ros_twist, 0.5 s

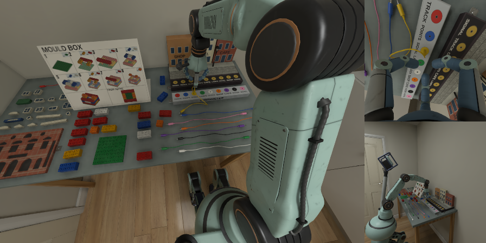R 525 77 113, 0 0 -100, 98 -19 0, 30, tips 0 -23 133, 20 12 133, -20 12 133. Base. Camera 51 202 552, 49 -6 -87, -12 -99 0

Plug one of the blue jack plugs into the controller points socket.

twist: {linear: {x: -0.001, y: 0.000, z: 0.012}, angular: {x: 0.00, y: 0.00, z: 0.00}}
gripper: {position: 0.030}
thumb: {thumb_x: 0.000, thumb_y: 0.000, thumb_z: 0.000}
index: {index_x: 0.000, index_y: 0.000, index_z: 0.000}
middle: {middle_x: 0.000, middle_y: 0.000, middle_z: 0.000}
cmd_vel: {linear: {x: 0.000, y: 0.000}, angular: {z: 0.000}}
